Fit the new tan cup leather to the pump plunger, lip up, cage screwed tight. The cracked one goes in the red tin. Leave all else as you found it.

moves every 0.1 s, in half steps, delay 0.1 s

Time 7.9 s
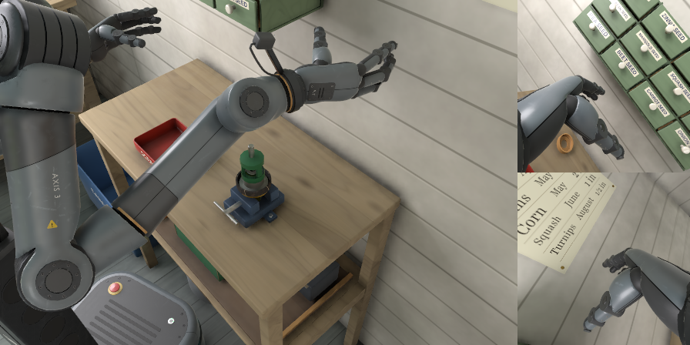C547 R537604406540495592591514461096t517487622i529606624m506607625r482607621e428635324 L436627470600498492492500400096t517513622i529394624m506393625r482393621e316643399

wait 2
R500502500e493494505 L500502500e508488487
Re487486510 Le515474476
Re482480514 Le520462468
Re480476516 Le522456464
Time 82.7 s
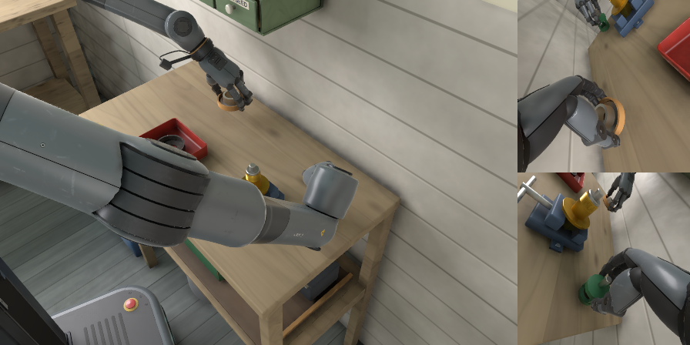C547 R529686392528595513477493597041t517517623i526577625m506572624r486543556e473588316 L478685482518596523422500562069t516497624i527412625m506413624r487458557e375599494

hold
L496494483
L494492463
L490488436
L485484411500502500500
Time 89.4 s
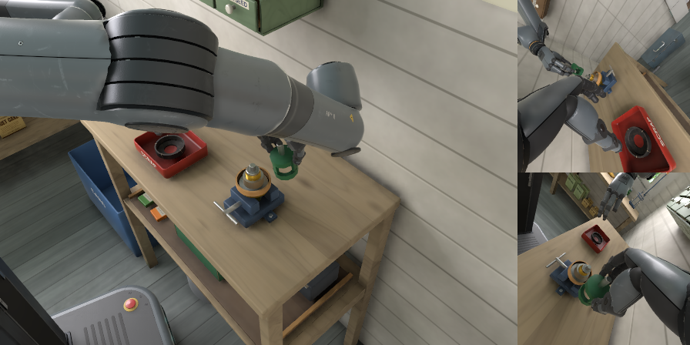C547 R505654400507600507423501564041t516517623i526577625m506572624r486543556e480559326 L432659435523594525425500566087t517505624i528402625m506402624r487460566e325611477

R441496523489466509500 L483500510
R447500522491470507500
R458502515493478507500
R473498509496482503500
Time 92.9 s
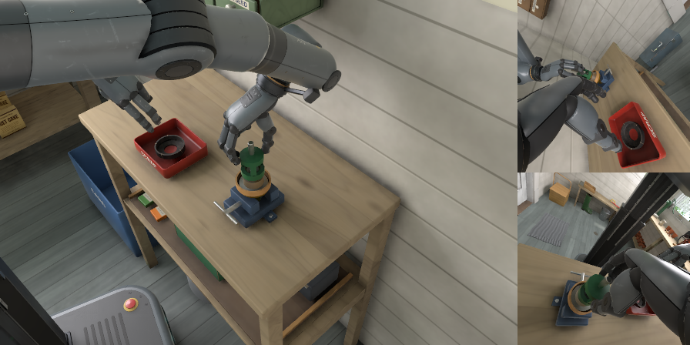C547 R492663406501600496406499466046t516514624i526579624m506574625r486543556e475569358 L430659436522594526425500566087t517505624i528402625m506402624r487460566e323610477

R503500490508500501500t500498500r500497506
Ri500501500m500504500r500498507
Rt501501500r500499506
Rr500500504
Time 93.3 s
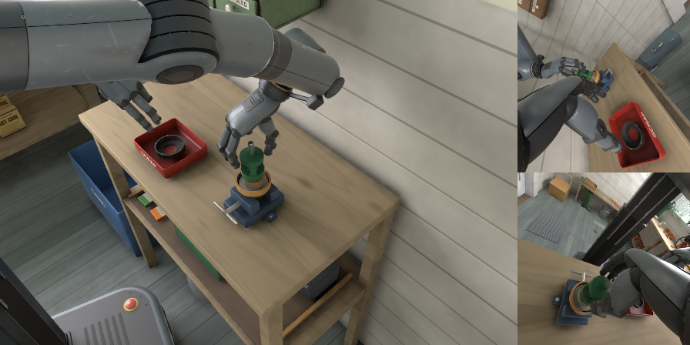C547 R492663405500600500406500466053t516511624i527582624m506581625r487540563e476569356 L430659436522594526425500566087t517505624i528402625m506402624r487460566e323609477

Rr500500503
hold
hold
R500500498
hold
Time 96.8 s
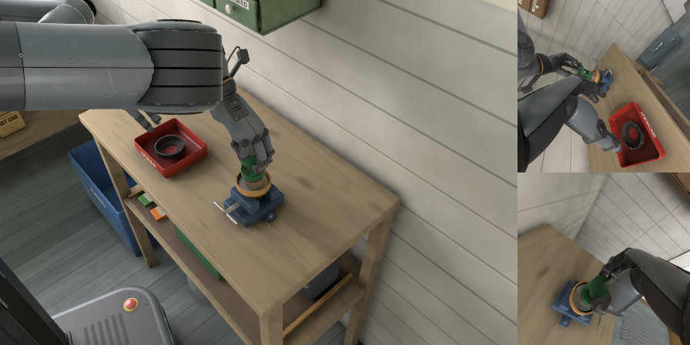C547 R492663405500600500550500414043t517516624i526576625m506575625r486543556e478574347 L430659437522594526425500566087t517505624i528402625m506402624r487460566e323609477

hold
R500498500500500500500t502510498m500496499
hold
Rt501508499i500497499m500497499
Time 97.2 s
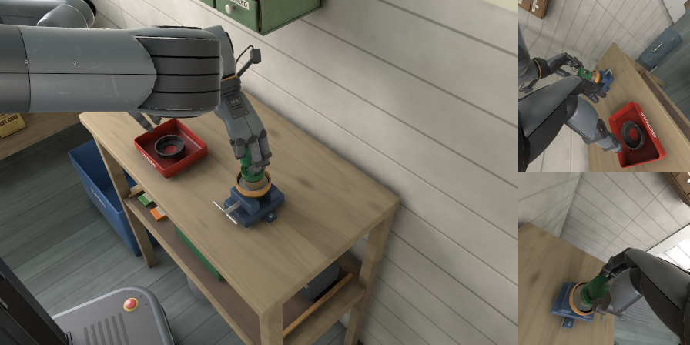C547 R492663404500600500546500411043t517516624i526576625m506575625r486543556e478575347 L430659436522594526425500566087t517505624i528402625m506402624r487460566e323609477

Rt500503500i500499500m500499500
R500498500500498500500t500499500i500501500m500501500
R500498500500492500500t500499500i500501500m500501500
R500500500500482500500t500498500i500502500m500502500e503488494
R500500500500454500500t500498500i500503500m500503500
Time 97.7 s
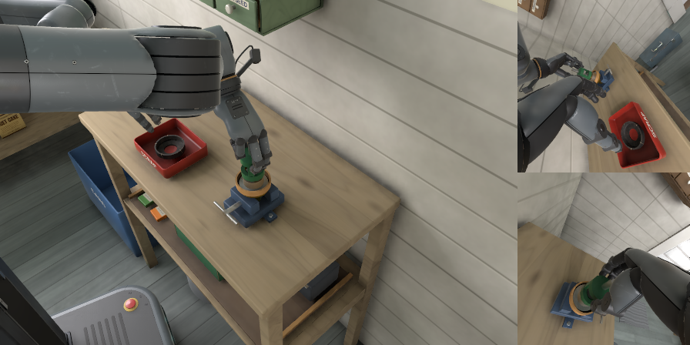C547 R492663404500600500550500414047t517514624i526578625m506577625r486543556e478574347 L430659436522594526425500566087t517505624i528402625m506402624r487460566e323609477

R500500500502424500500t500496500i500504500m500504500e510468467
R500500498502402500500t500498500
R500498498500392500500m500502500r500499505e510454449
R498500500500388500500t500501500r500497506
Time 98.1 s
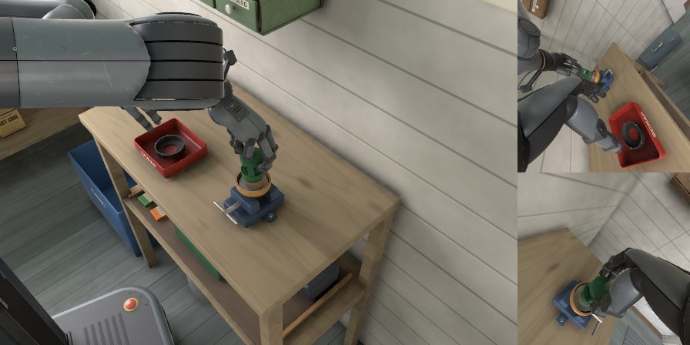C547 R493663405500600500590500456053t517511624i527581625m506580625r486543556e480565338 L430659436522594526425500566087t517505624i528402625m506402624r487460566e323610477

R498500500500388500500r500498507e505456430
R498500500500388502500r500499505
R498500500502388502500i500499500r500500504e492466433
R498502498502388502500r500500503e488484430
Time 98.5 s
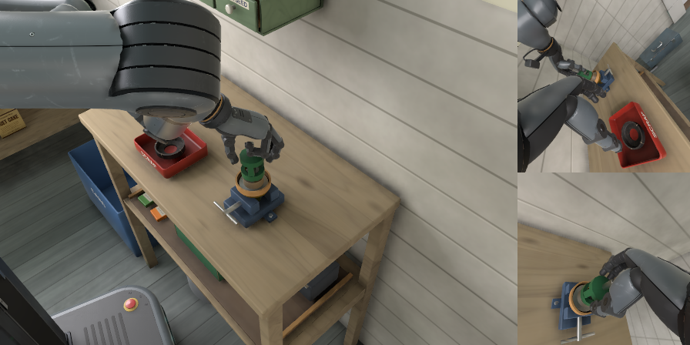C547 R492663405500600499593500537053t517512624i527582625m506581625r487540564e480557324 L430659436522594526425500566087t517505624i528402625m506402624r487460566e323610477

R500500498502388500500
R502500498502388500500
R504500500502388500500
R504500500500388502500
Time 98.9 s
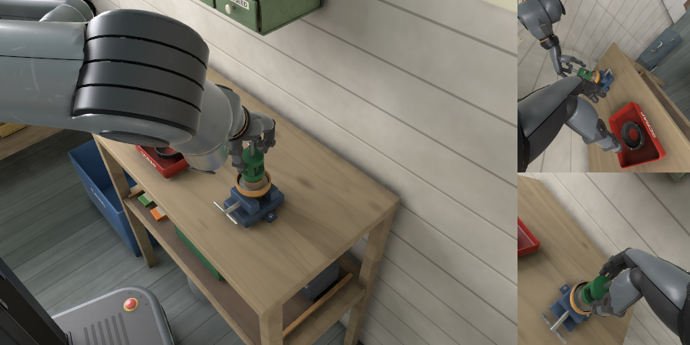C547 R492663405501600500535500594052t517512624i527581625m506581625r487540566e478556316 L430659436522594526425500566087t517505624i528402625m506402624r487460566e323610477

R502500500500388502500e507514527
R502498500500388502500 Le500500500
R502500500500388502500
R504498502500388502500
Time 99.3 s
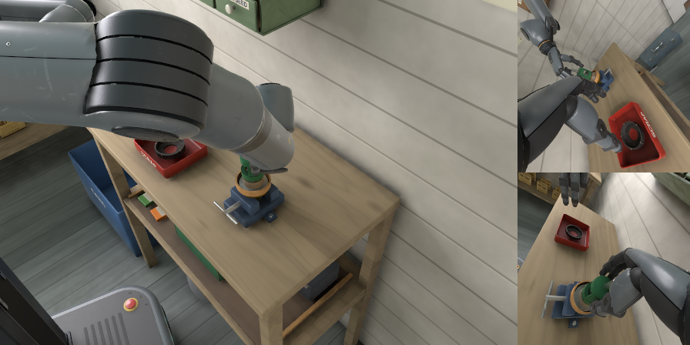C547 R492663404501600500454501589052t517512624i527581625m506581625r487540566e480559325 L430659436522594526425500566087t517505624i528402625m506402624r487460566e323610477

R502502502498390502500
R501498504500390500500
R500498504500388500500
R500498504498388500500
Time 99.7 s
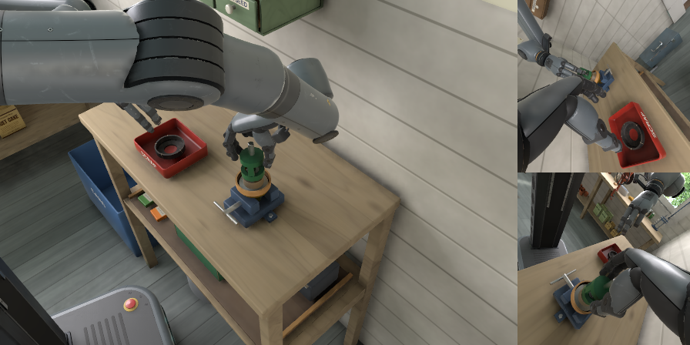C547 R492664404501600501403500526052t517512624i527581625m506581625r487540566e479566344 L430659436522594526425500566087t517505624i528402625m506402624r487460566e323610477

R500498504498396500500
R500498504498434502500
hold
hold
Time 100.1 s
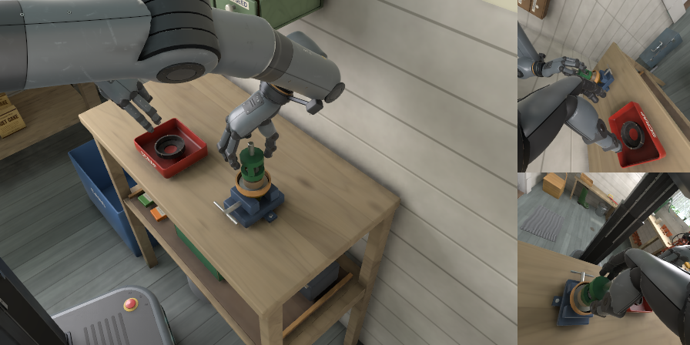C547 R492663404500600500406500466052t517512624i527581625m506581625r487540566e476568356 L430659437522594526425500566087t517505624i528402625m506402624r487460566e323610477

R500500500500500500500
hold
Rt500503500i500497500m500497500
Rt500505500i500495500m500495500
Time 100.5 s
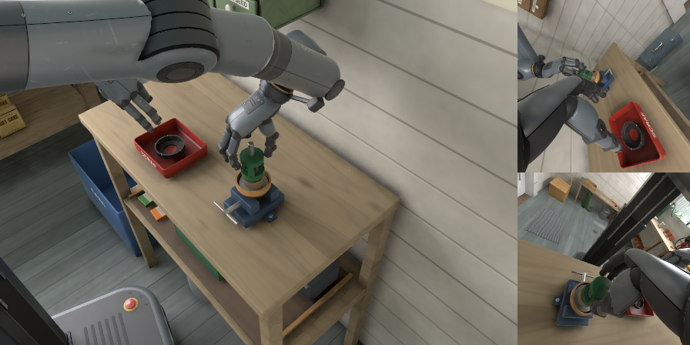C547 R492663404500600500406500466052t517512624i527581625m506581625r487540566e476568356 L430659436522594526425500566087t517505624i528402625m506402624r487460566e323610477

R500500502500502498500t500505500m500495500
R500500500500508500500t500502500i500499500m500499500
R500498498500518500500t500511498i500496499m500496498r500500499
R500500498500546500500t501521496i499491498m500492497r500500497
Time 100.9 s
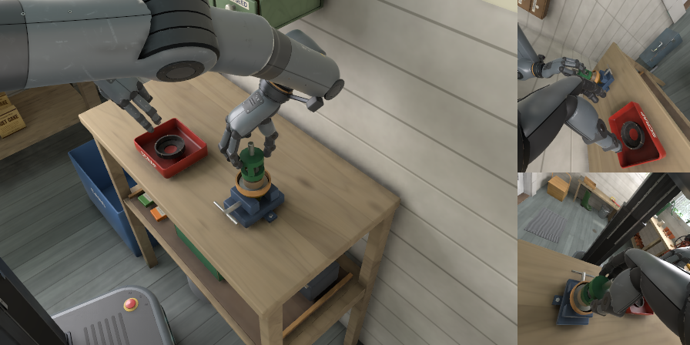C547 R492663405500600500405500470046t517514624i526577625m506577625r487540566e477568355 L430659436522594526425500566087t517505624i528402625m506402624r487460566e323610477

R500500500500576500500t503525495i499488498m500489497
R500500500502598500500t503522496i499490499m500491498r500500497
R498500498502608500500t503522496i499488498m500489498r500500497
R498500498500612500500t503520496i499489498m500490498
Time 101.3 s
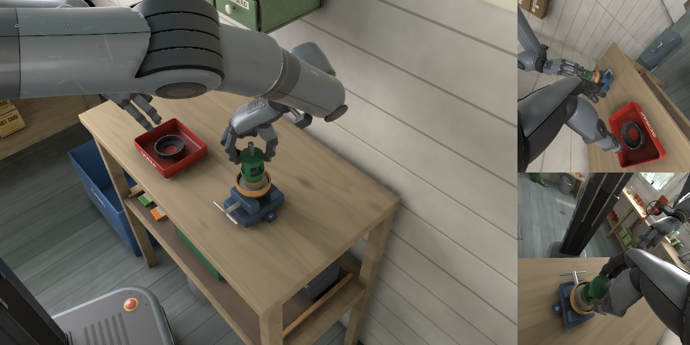C547 R492664405500600500404500528043t516517623i526576625m506576624r487540563e480566338 L430659436522594526425500566087t517505624i528402625m506402624r487460566e323610477

R498500500500612500500t503519497m500491498r500500497
R500500500502612498500t503517497i499491499m500492498r500500497
R500500500502612498500t503516498i499492499m500493499
R500500500500612500500t502515498r500501498
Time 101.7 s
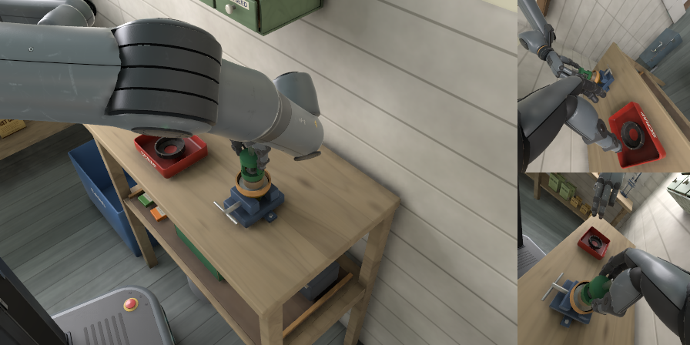C547 R492664405500600500457500590043t516517623i526576625m506575624r487540559e479560319 L430659436522594526425500566087t517505624i528402625m506402624r487460566e323610477

R498500500500612500500t502514498i499492499m500494499r500501498
R498500502500612500500t502513498i499493499
R500500502502610500500t502512498r500501499e502476516
R500500502500610498500e504508517
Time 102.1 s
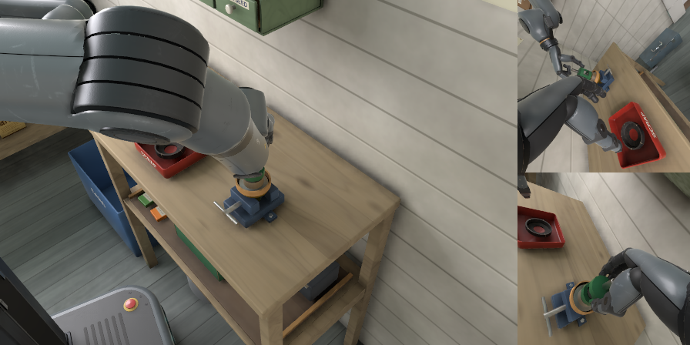C547 R492664405499600500538500593043t516516624i526576625m506575625r487541557e478554318 L430659436522594526425500566087t517505624i528402625m506402624r487460566e323610477

R500500500498612498500i500495500m500496499r500502499e507532521
R498500498498612500500i500495499
R498500500498610500500
R500500500498610500500e507540573
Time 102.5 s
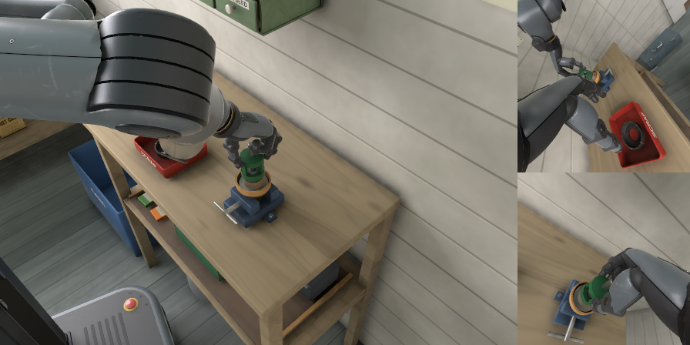C547 R492664405499600501594500534044t517516623i526576625m506576625r486543556e480562325 L430659436522594526425500566087t517505624i528402625m506402624r487460566e323609477

R500500500498612500500
R500500500496612500500t502514498i499493499m500494498e497542576
R500500500498612500500
R500500500498612500500t502515498m500494499
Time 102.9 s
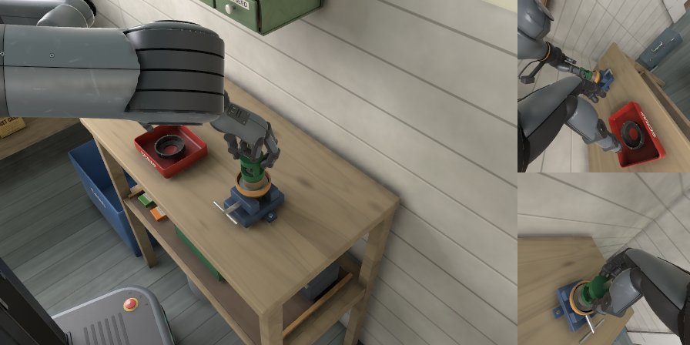C547 R492664405500600500589501454043t517516623i526576624m506575624r486543556e479571339 L430659437522594526425500566087t517505624i528402625m506402624r487460566e323609477

R500500500498604500500e487532555
R500500500498564500500
R500498500500524500500
R500498498500504500500
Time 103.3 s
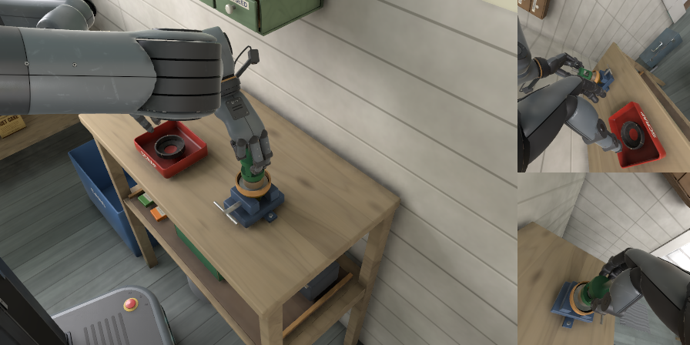C547 R492664405500600500547500412043t517516623i526576624m506575625r486543556e478575347 L430659437522594526425500566087t517505624i528402625m506402624r487460566e323610477

R500500498
Rt501511499i500495500m500496499
R500500500500498500500t500504500i500498500m500499500
R500500498500496500500t500499500i500501500m500501500
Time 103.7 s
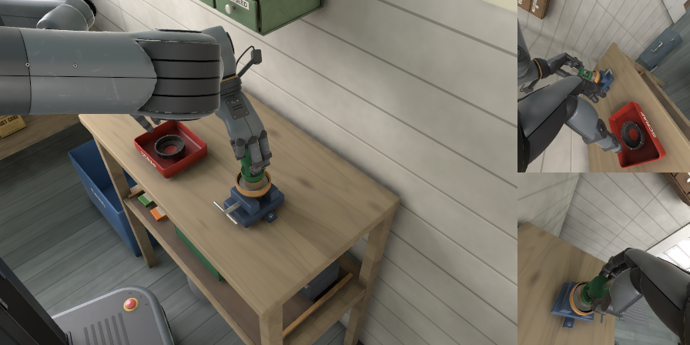C547 R492664405500600500547500411044t517515624i526576625m506575625r486543556e478575347 L430659436522594526425500566087t517505624i528402625m506402624r487460566e323610477

R500500498500492500500t500499500i500501500m500501500
R500500500500484500500t500499500i500502500m500502500
R500500500500454500500t500498500i500503500m500503500
R500500500500422500500t500497500i500503500m500503500e510468467
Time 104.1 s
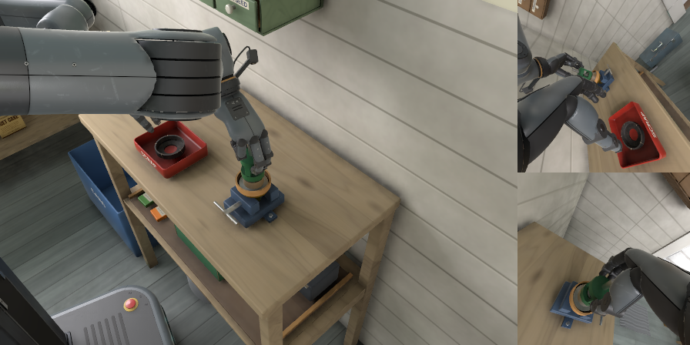C547 R492664405500600500561500421048t518513624i526578625m506578625r486543556e478574345 L430659436522594526425500566087t517505624i528402625m506402624r487460566e323610477

R500498500500402500500
R500498500502394500500t500499500m500502500r500498504e511450447
R498500498502390500500t499501500m500502500r500499505
R498500500500388500500r500499505e502458432
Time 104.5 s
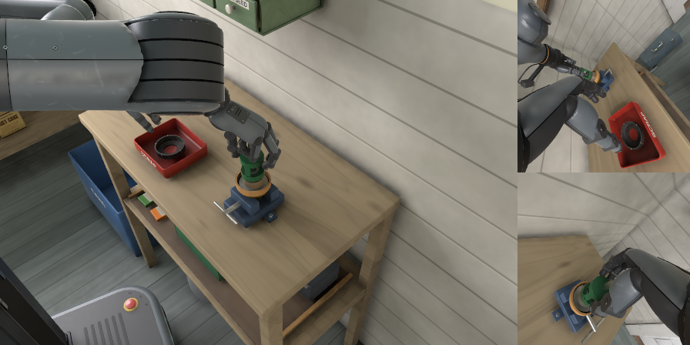C547 R492664404500600500599500485053t517511624i527580625m506580625r487542559e480564334 L430659436522594526425500566087t517505624i528402625m506402624r487460566e323610477

R500498500500388500500r500499506e497460429
R500500500502388502500e492464431
R500500500502388502500r500499504
R500500500502388500500e490478450 L500500500
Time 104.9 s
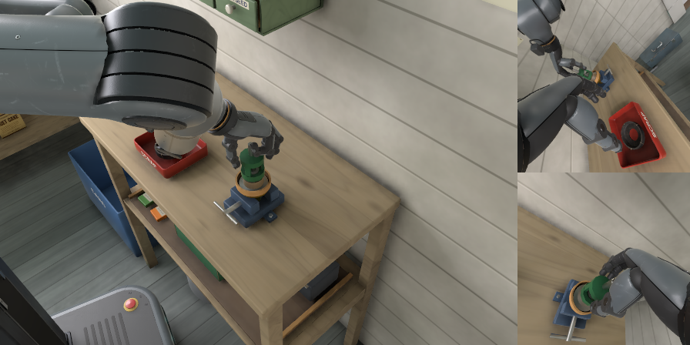C547 R492664405500600499577500564052t517512624i527580625m506581625r487541565e479557320 L430659436522594526425500566087t517505624i528402625m506402624r487460566e323609477

R500500500502388500500
R502500500500388502500r500500501
R504500499500388502500
R504498499500388502500
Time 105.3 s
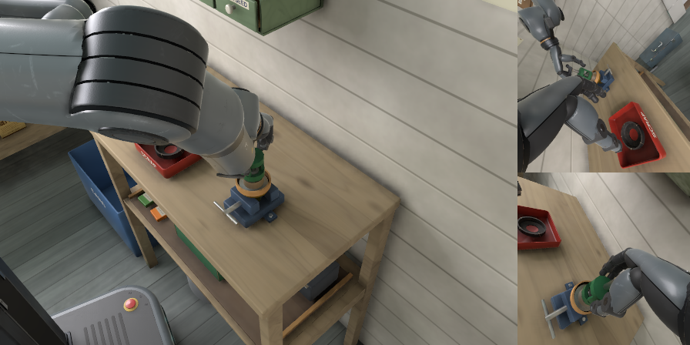C547 R492664405501600499505501600052t517512624i527580625m506581625r487541566e478556317 L430659436522594526425500566087t517505624i528402625m506402624r487460566e323610477

R502500500500388502500
R502500502500388502500
R503498504500388502500
R503498504500388502500
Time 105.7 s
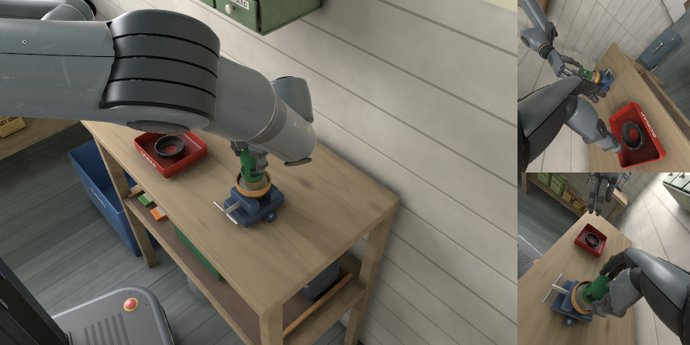C547 R492664404501600500429501570052t517512624i527580625m506581625r487541567e480562329 L430659436522594526425500566087t517505624i528402625m506402624r487460566e323610477

R501498504500388502500
R500498504500390502500
R500496504498390500500
R499498506498396500500
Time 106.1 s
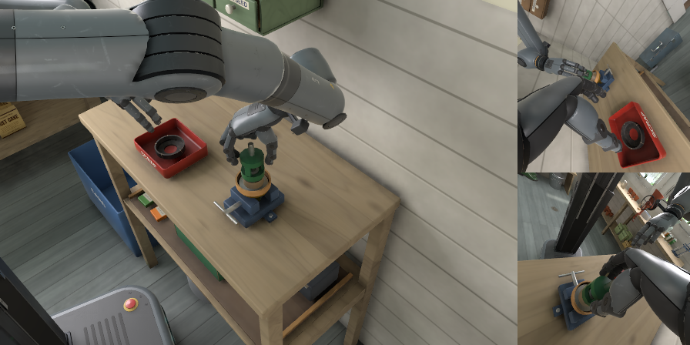C547 R492664404500600501400500495052t517512624i527580625m506581625r487541567e478568349 L430659436522594526425500566087t517505624i528402625m506402624r487460566e323610477

R501498506498434500500
R500498504500476500500
hold
R500500500
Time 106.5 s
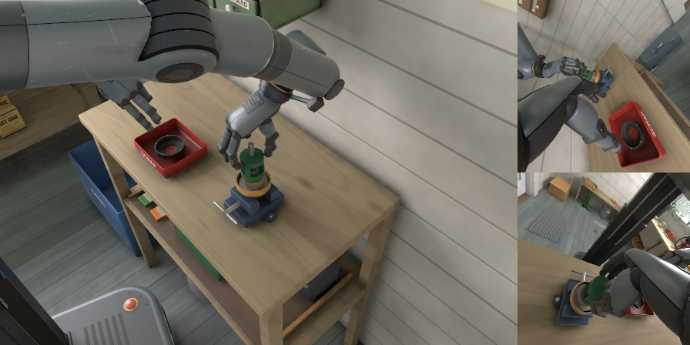C547 R492664404500600500406500466052t517512624i527580625m506581625r487541567e476569356 L430659437522594526425500566087t517505624i528402625m506402624r487460566e323610477

Rt500503500i500497500m500497500
Rt500505500i500495500m500495500
R498500502500502500500t500505500m500495500
R500500500500508500500t501500500i500496500m500496500
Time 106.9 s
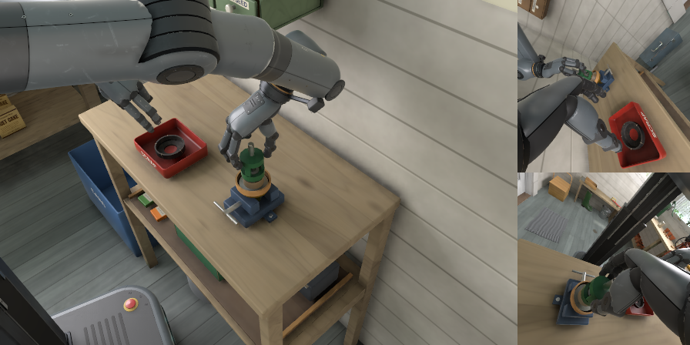C547 R492664405500600500406500467046t517515624i526577625m506577625r487541567e476569356 L430659437522594526425500566087t517505624i528402625m506402624r487460566e323610477

R500500500500518500500t501510499i500496500m500496499r500500499
R500500500500546500500t501520496i499491498m500492497r500500497
R500500500500576500500t502526494i499489497m500489496
R500500500500598500500t502522495i499490498m500491497r500500497
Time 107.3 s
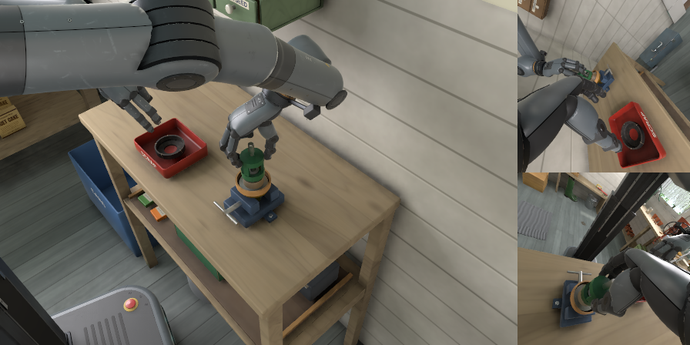C547 R492664405500600500400500499042t516517623i526576624m506576624r487541564e478568348 L430659436522594526425500566087t517505624i528402625m506402624r487460566e323610477

R498500500502608500500t502521496i499489498m500490498r500500497
R498498500502612500500t502519497i499489499
R498498500500612500500t502518497i499490499m500491498r500500497
R500500500500612500500t502516497i499491499m500492498r500500497
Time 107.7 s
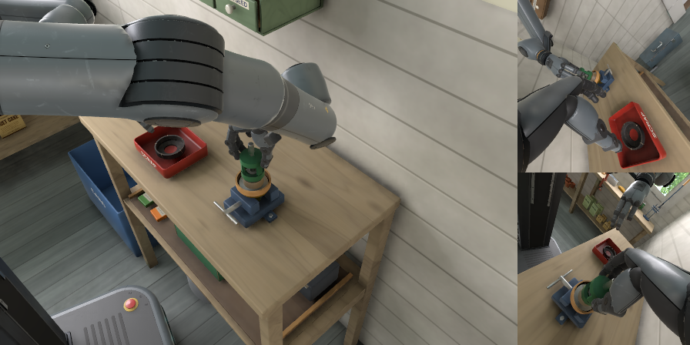C547 R492664405500600499431501572042t516517623i526576625m506576624r487541561e480564327 L430659436522594526425500566087t517505624i528402625m506402624r487460566e323610477

R500500500502612500500t502514498i499493499m500493499
R500500500502612498500t502513498m500494499r500501497
R500500500500610498500t502512499i500494499
R500500502500610500500t502511499m500495499
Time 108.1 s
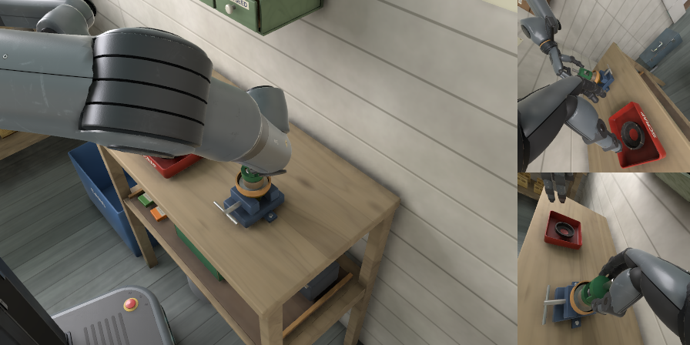C547 R492664405500600500507500600043t516516623i526576625m506576625r487542558e478557316 L430659436522594526425500566087t517505624i528402625m506402624r487460566e323610477

R500498502500612500500r500501499e503470525
R500498502500612498500e504506519
R500500498498612498500i500495499
R500500498498610500500
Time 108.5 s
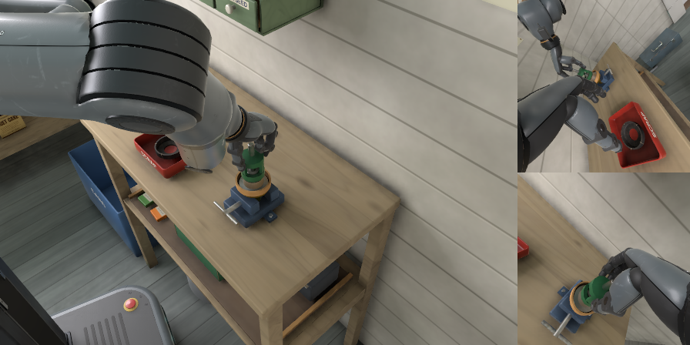C547 R492664405499600501579500561043t517516624i526576625m506576625r486542557e479557320 L430659436522594526425500566087t517505624i528402625m506402624r487460566e323610477

R500500500498610500500
R500500500498612498500e506536569
R500500500498612498500
R500500500498612500500e497542574
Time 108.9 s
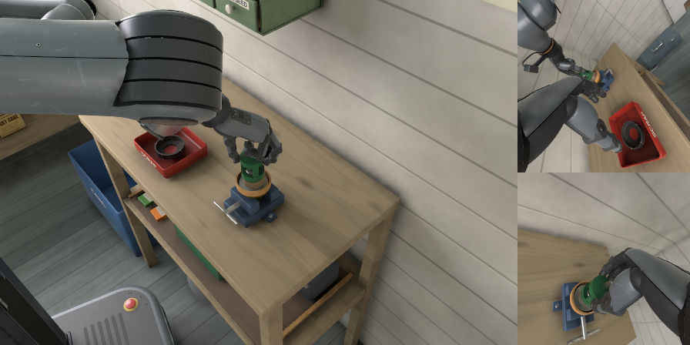C547 R492664405500600501599501483043t517516624i526576624m506576625r486543557e480565333 L430659437522594526425500566087t517505624i528402625m506402624r487460566e323609477

R500500500498612500500t500512498
R500500500498610500500
R500500498498604500500e486536551
R498500498498566500500
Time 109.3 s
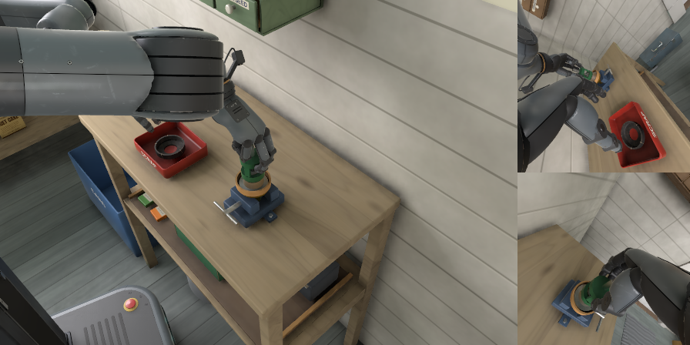C547 R492664405500600500555501417043t516516624i526576624m506576625r486543557e478574345 L430659437522594526425500566087t517505624i528402625m506402624r487460566e323610477

hold
Re501492506
Rt501513498i500493499m500494498
Rt501514498
